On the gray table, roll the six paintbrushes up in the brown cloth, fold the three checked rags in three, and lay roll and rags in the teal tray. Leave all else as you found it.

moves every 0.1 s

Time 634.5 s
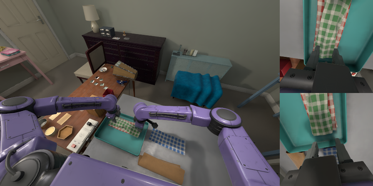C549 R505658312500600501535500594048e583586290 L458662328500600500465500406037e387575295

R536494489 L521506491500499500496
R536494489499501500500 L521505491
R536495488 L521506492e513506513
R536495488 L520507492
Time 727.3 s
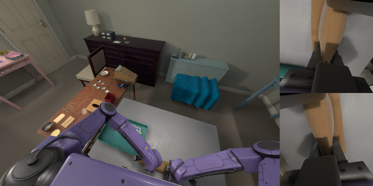C549 R549696254500600500532500595034e619594261 L517695265500600500468500405032e456607312

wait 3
R500498500500500500497 L500499500
R500496501 L500496500
R501493501 L500493501e498499501
R501490501501500499500 L500491501
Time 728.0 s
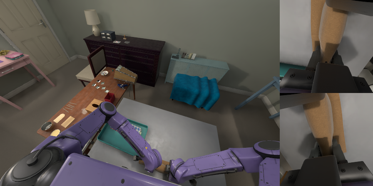C549 R549694254500600500532500595033e620594261 L517694265500600500468500405032e456607312

R501487502 L500488502
R500485502500500500497 L500485503500500500497
R501484504 L501484504
R501484504500500500497e505491496 L501484504500500500497
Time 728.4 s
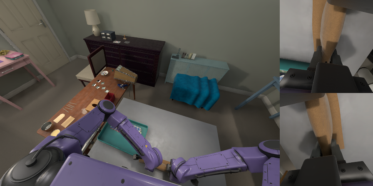C549 R550689255500600500532500595028e621590261 L518690266500600500468500405027e455604314

R501484505 L501484505
R500484505500500500497 L501484505500500500497e498492504
R501485507 L501484506e497492504
R500485507500500500497 L501485507500500501497e496492504
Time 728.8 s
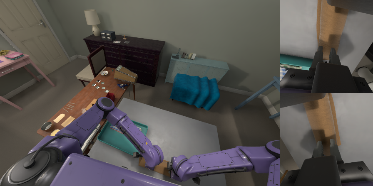C549 R550684257500600500532500595022e623587260 L518685268500600500468500405021e454601315

R500488507 L500488507e496492504
R500493504500500500497 L500493505500500500497e498495502
L500498502
R500500500500500500497 L500500500500500500497
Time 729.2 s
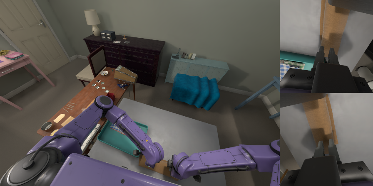C549 R550681259500600500532500595016e623585260 L518681270500600500468500405015e453599316

hold
R500500500500500500497 L500500500500500500497
hold
R500500500500500500497 L500500500500500500497
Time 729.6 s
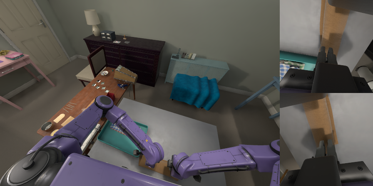C549 R550681259500600500532500595010e623585260 L518681270500600500468500405009e454599316

hold
R500500500500500500518 L500500500500500500520
R500500499 L500500499
R500500499500500500519 L500500498500500500518
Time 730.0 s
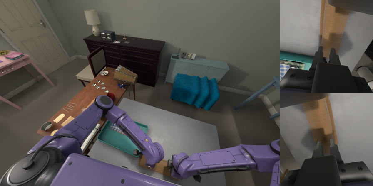C549 R550681259500600500532500595022e623585260 L518681270500600500468500405021e454599316

R499501498 L500501497
R499502497500499500525 L500502496500499500525
R499502496 L501502495
R499503496500499500524 L501502494500498500525
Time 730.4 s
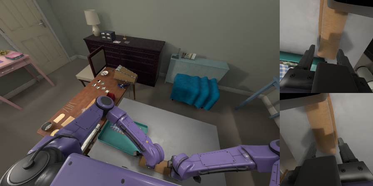C549 R550681258500600500531500595062e623585260 L518682268500600500469500405062e455599316

R499504496500499500500 L501504493
R499508496500499500506 L500507494500499500505
R499514497 L500514495
R499520498 L500520497e500513494
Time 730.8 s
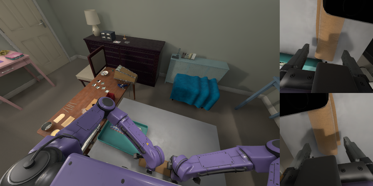C549 R550684257500600500530500595092e622587260 L518684266500600500470500405092e456601315

R500521499 L500522499e499514494
R500519499 L500519500e499513494
R500514499 L500514500
R500511500 L500511499
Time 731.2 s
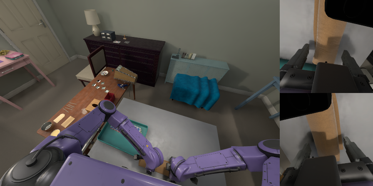C549 R550691256500600500530500595092e620591261 L518691266500600500470500405092e456605313

R500509500 L500509500
R500509500 L500509500
R500508500 L500508500
R500506500 L500507500
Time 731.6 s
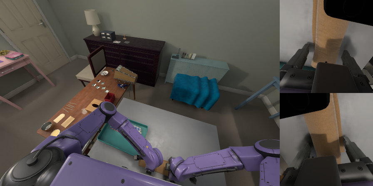C549 R550694256500600500530500595092e619593262 L518694266500600500470500405092e456606312

R500504500 L500504500
R500503500 L500503500
hold
hold
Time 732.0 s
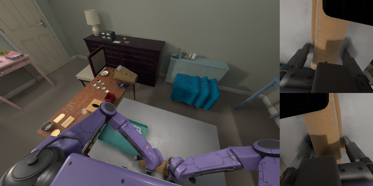C549 R550695256500600500530500595092e619593262 L518695266500600500470500405092e456607312

hold
R500500500500499500492 L500500500500500500492
hold
hold
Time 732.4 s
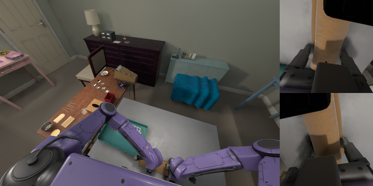C549 R550695256500600500530500596084e619593262 L518695266500600500470500405084e456607312

L500499500
R500499500500500500492 L500499500500500500492
hold
hold
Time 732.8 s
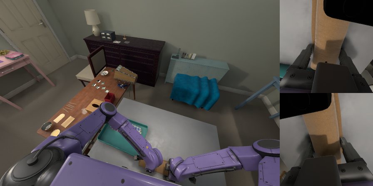C549 R550695256500600500529500596076e619593262 L519695266500600500470500405076e456607312

R500500500500500500492 L500500500500500500492
hold
R500500500500500500490 L500500500500500500492
R500500500500500500490
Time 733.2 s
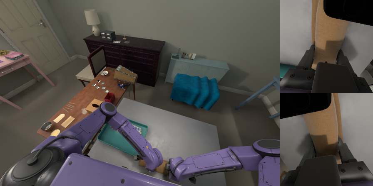C549 R550695256500600500529500596058e619593262 L519695266500600500470500405060e456607312

R500499500500500500492 L500499500500500500490
L500499500500500500490
hold
R500500500500500500492 L500500500500500500492
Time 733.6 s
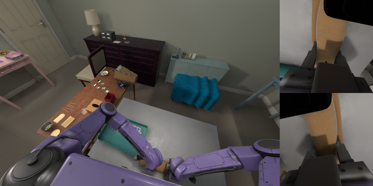C549 R550695256500600500529500596050e619593262 L519695266500600500470500405050e456607312

hold
hold
R500498500 L500498500
R499496500 L499496500
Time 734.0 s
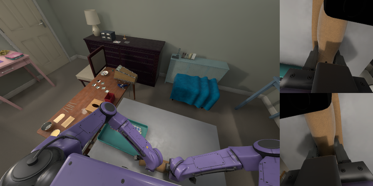C549 R550695256500600500529500596043e619593262 L519695266500600500470500405042e456607312

R499495500 L500494500
R500494500 L500494500500500500503
R500494500500500500503 L500494500
R500494500e503498497 L500494500500500500497
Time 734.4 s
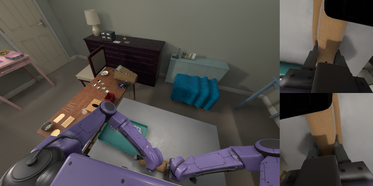C549 R550693256500600500529500596042e620592262 L519693266500600500470500405045e457606312

R500494500 L500494500
R500494500500500500497 L500494500e498500500
R500494500 L499494500
R500494500 L499495500
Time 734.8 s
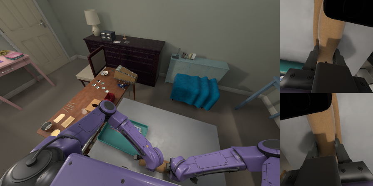C549 R550691256500600500529500596045e620591261 L518691266500600500470500405042e456605313

R500496500500500500496 L500496500
R500498500500500500508 L500498500500500500503
R500499500500500500503
L500500500500500500497
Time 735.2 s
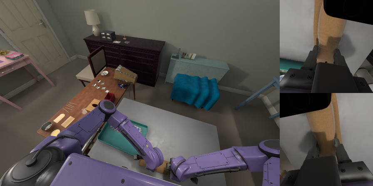C549 R550690256500600500529500596044e621590261 L518690266500600500470500405045e456605313

hold
hold
hold
R500500500500500500506 L500499499500500500508
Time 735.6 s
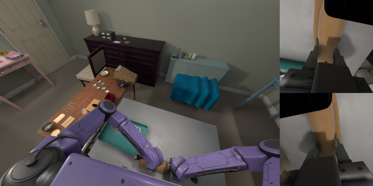C549 R550690256500600500529500596044e621590261 L518690266500600500470500405042e456605313

R500500500500501500517 L500499499500500500520
hold
R500501500499500499518 L500500500500499500517
R499501500499500499500 L501501500
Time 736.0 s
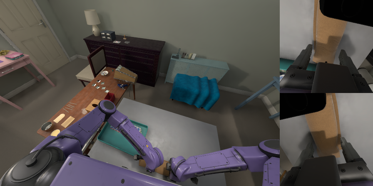C549 R550690256500600500530500595076e621590261 L518690266500600500470500405076e456604313

R499502500499500500503 L501502500500500500503
R498505500 L501505499
R498508500500500500500 L501508499
R498509500 L502509499
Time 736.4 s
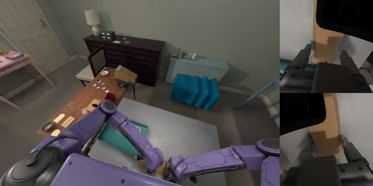C549 R549691256500600499530501595082e620591262 L519691266500600500470500405082e457605313

R499508500 L502508499
R500507500 L501507499
R500506500 L500506499
R500506500 L500506500
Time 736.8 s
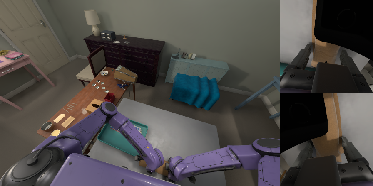C549 R549694256500600499530500595082e619593263 L519694265500600500470500405082e457607312

R500505500 L500505500
R500504500 L500504500
R500503500 L500503500
hold
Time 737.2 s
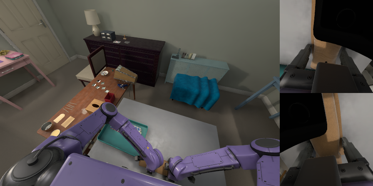C549 R549696257500600499530500595082e618594263 L519696265500600500470500405082e458607311

hold
hold
R500500500500500500491 L500500500500500500491
hold
hold
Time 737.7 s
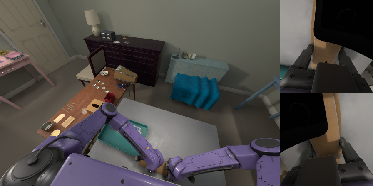C549 R549696257500600500530500595073e618594263 L519696265500600500470500405073e458607311

hold
R500500499500500500491 L500500500500500500491
hold
hold
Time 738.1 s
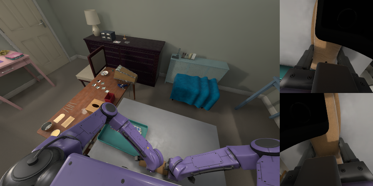C549 R549696256500600500530500595065e618594263 L519696265500600500470500405064e458607311

hold
R499500500500500500490 L500499500500500500490
L500499500500500500490
hold
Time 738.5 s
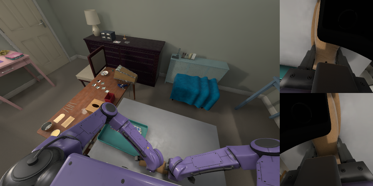C549 R549696256500600500530500595055e618594263 L519696265500600500470500405054e458607311

hold
R500500500500500500490 L500500500501500500490
R500500500500500500490 L500500500501500500490
L499500500500500500503
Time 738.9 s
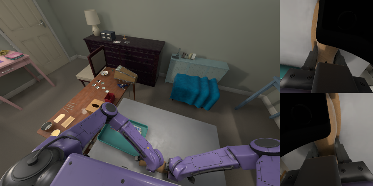C549 R549696256500600500530500595045e618594263 L520696265500600501470500405044e458607311

Le496503499
R500500500500500500490 L500500500500499500490
R500500500500500500490 L500500500
R500500500500500500503
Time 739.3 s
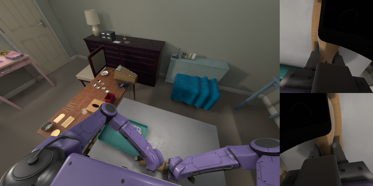C549 R549696256500600500530500595035e618594263 L519696266500600500471500404037e457608311

hold
R500500500500500500490 L500500500500500500490
L500500500500500500490
L500501500500500500490
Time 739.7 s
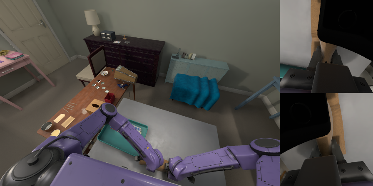C549 R549696256500600500530500595030e618594263 L519696266500600500471500404029e457608311

hold
L500502501500500500505
hold
hold
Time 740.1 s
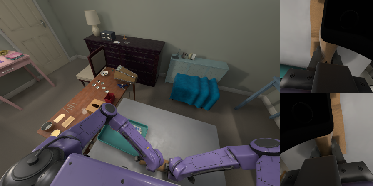C549 R549696256500600500530500595029e618594263 L519696266500600500471500404029e457608311

hold
R500500500
R500500500500500500492 L500500500500500500492
R500500500 L500500500
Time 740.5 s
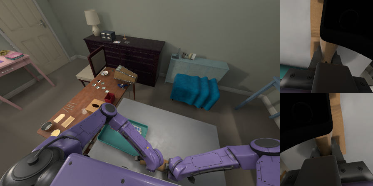C549 R549696257500600500530500595027e618594263 L519696266500600500471500404025e457608311

hold
hold
R499500499500500500492 L500500500500500500492
hold
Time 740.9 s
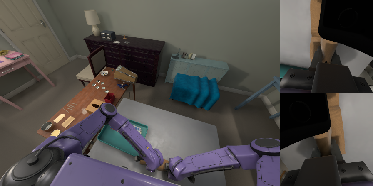C549 R549696257500600500529500596026e618594263 L519695265500600499472499404024e457608311

hold
L501501502
hold
hold
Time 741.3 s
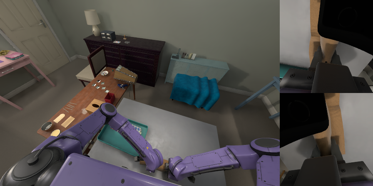C549 R549696257501600500529500596026e618594263 L519696265500600499473499404024e457608311

L501501502
L501501502501502500500
hold
hold
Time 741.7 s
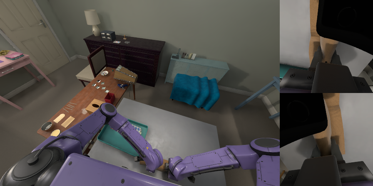C549 R549696257501600500529500596026e618594263 L519696265500600500473500404024e457608311

hold
hold
hold
hold
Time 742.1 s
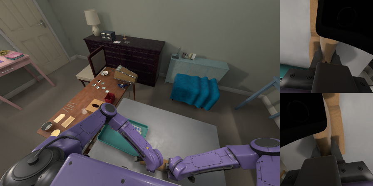C549 R549696257501600500529500596026e618594263 L519696265500600500473500404024e457608311

hold
hold
hold
hold
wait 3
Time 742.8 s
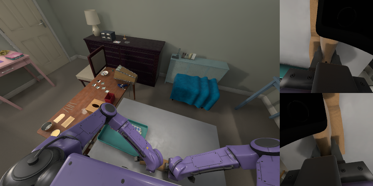C549 R549696257501600500529500596026e618594263 L519696265500600500472500404024e457608311

hold
hold
hold
hold
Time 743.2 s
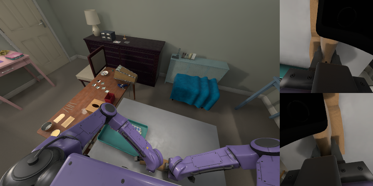C549 R549696257501600500529500596026e618594263 L519696265500600500472500404024e457608311

hold
hold
hold
hold
hold
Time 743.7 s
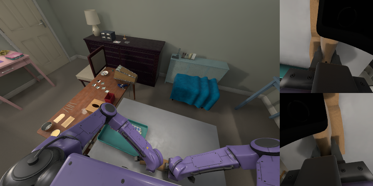C549 R549696257501600500529500596026e618594263 L519696265500600500472500404024e457608311

hold
hold
hold
hold
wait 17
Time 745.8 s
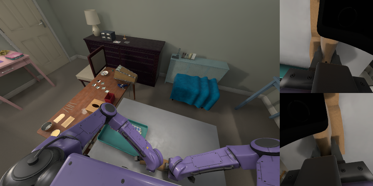C549 R549696257501600500530500596026e618594263 L519696265500600500472500404024e457608311

hold
hold
hold
hold
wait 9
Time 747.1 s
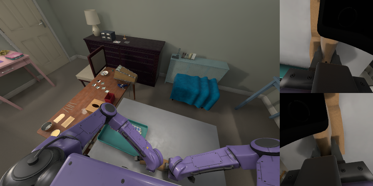C549 R549696257501600500530500596026e618594263 L519696265500600500472500404024e457608311

hold
hold
hold
hold
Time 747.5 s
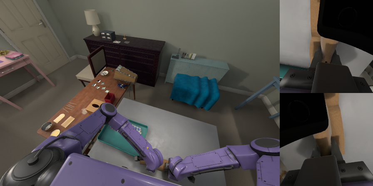C549 R549696257501600500530500596026e618594263 L519696265500600500472500404024e457608311

hold
hold
hold
hold
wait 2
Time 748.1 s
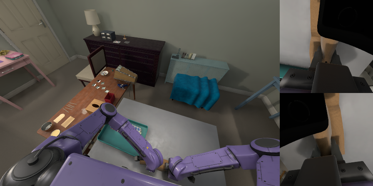C549 R549696257501600500530500596026e618594263 L519696265500600500472500404024e456608311

hold
hold
hold
hold
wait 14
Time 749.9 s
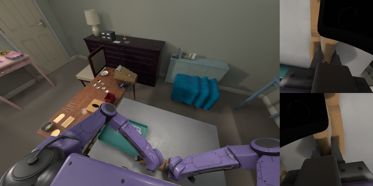C549 R549696257501600500530500595026e618594263 L519696265500600500472500404024e457608311

hold
hold
hold
hold
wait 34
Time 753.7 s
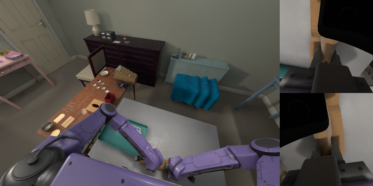C549 R549696257501600500530500595026e618594263 L519696266500600500472500404024e457608311

hold
hold
hold
hold
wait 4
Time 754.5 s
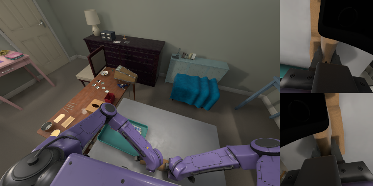C549 R549696257501600500530500595026e618594263 L519696266500600500472500404024e457608311

hold
hold
hold
hold
hold
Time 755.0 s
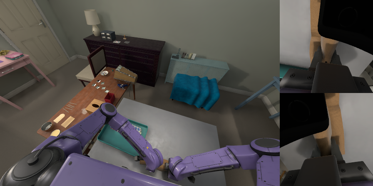C549 R549696257501600500530500595026e618594263 L519696266500600500472500404024e457608311

hold
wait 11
R499499497 L500500499
R499498497 L500499499
R499497498 L500497500
